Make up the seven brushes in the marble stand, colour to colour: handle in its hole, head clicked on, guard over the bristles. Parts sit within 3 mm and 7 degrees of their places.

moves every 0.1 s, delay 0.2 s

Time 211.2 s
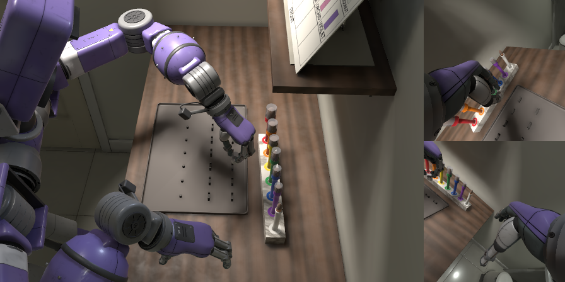C550 R488698345500600500599500514096t515488623i521606624m504606625r487607622e422679285 L513721423500600501412499548010t515467624i524441625m506442625r490457555e447679498

L528488458500490499500e517488449
L529491458499492499500e515492445
L529494460499493499500
L528498465500495499500
L524500473500496499500
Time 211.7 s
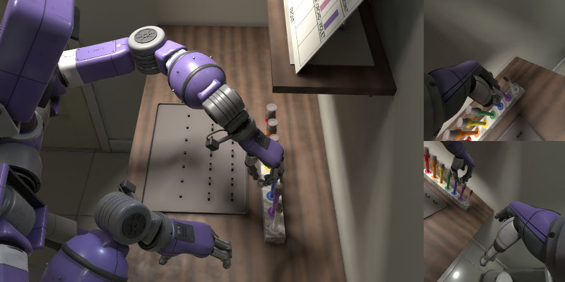C550 R488698344500600500599500514096t515488623i521606624m504606625r487607622e422679285 L529714398500600500405500530010t515467624i524442625m507442625r490457555e459673464

L518502481
L510502491500499499500
Lt502491497m499504498
Lt502492498i499505498m499503499
hold
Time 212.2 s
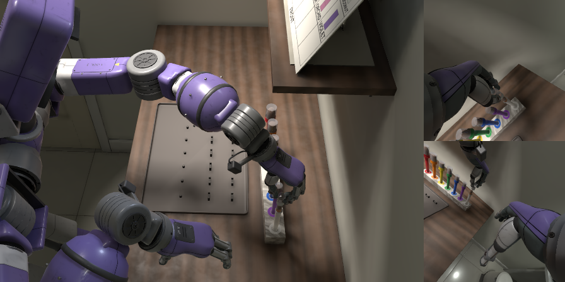C550 R488698344500600500599500514096t515488623i521606624m504606625r487607622e422679285 L537714389500600500404500526010t515467624i524442625m507442625r490457555e460674448

L500501500m500503499r500500501
L500503501t501492498
L501506503
L501511503
L500514501
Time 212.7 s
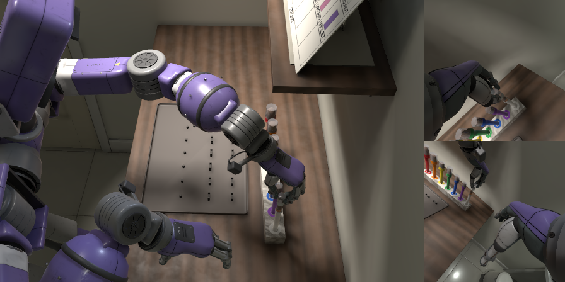C550 R488698344500600500599500514096t515488623i521606624m504606625r487607622e422679285 L537716390500600500404500527010t515467624i524442625m506442625r490457556e460675449

L500516500
L500515500
L500512500
L500508500
hold
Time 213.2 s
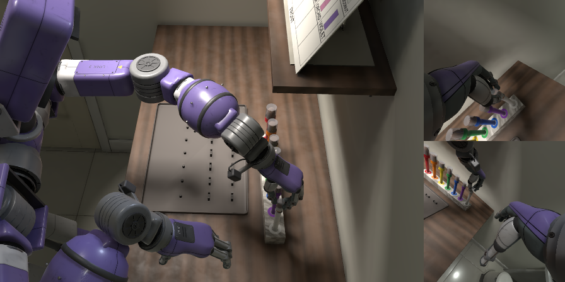C550 R488698344500600500599500514096t515488623i521606624m504606625r487607622e422679285 L537723390500600500404500527010t515467624i524442625m506442625r490457556e460679450

hold
L500502500t501493498i499504499m500502499
Lt500498500i500501500m500501500
Lt500501500i500499500m500499500
L500501500t500502500i500499500m500499500
L500500500t500502500i500498500m500498500
L500497500t500502500i500497500m500497500
L498489501t500505500i500494500m500492500r500501501
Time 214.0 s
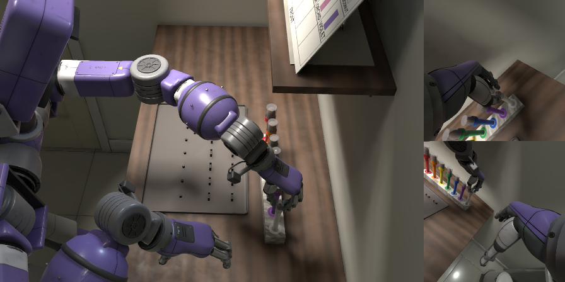C550 R488698344500600500599500514096t515488623i521606624m504606625r487607622e422679285 L537724390500600500404500527013t515469625i524440625m506442625r490457556e461680450

L494480504t500510500i500489500m500487500r500502505e499485509
L484473509t500513500i500486500m500485500r500501505
L475470514t500509500r500501505
L469473519r500501505
L466478522
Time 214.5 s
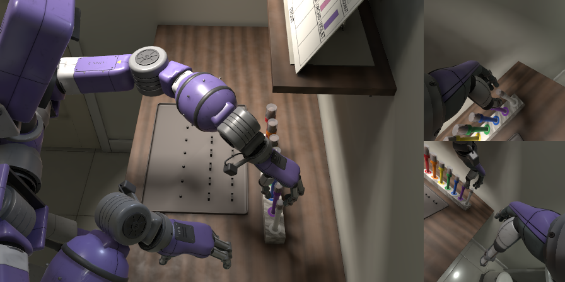C550 R488698344500600500599500514096t515488623i521606624m504606625r487607622e422679285 L534717392501600501404500526034t515478625i524430625m506429625r490459560e460675455

L471485519r500501503
L479490514
L489496507
L497499502
hold
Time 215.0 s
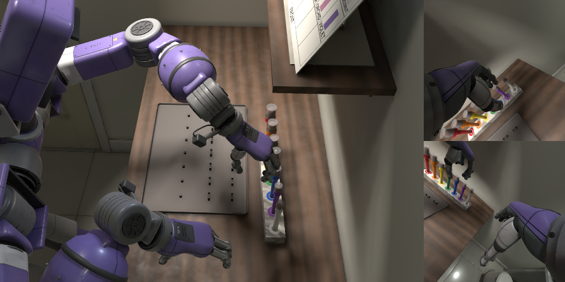C550 R488698345500600500599500514096t515488623i521606624m504606625r487607622e422679285 L519706401501600500404501526044t514483624i524424625m506423625r490460566e457669473

L500500500
hold
hold
hold
hold
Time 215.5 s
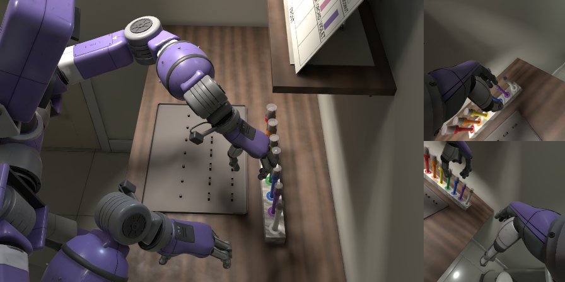C550 R488698344500600500599500514096t515488623i521606624m504606625r487607622e422679285 L518706402500600500404500527044t514483624i524424625m506423625r490460566e457668473

hold
hold
hold
hold
hold
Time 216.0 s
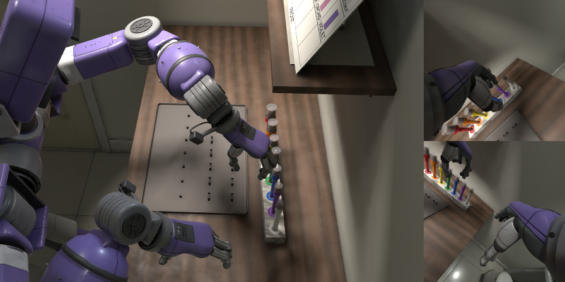C550 R488698344500600500599500514096t515488623i521606624m504606625r487607622e422679285 L518706402500600500404500527044t514483624i524424625m506423625r490460566e457668473

done
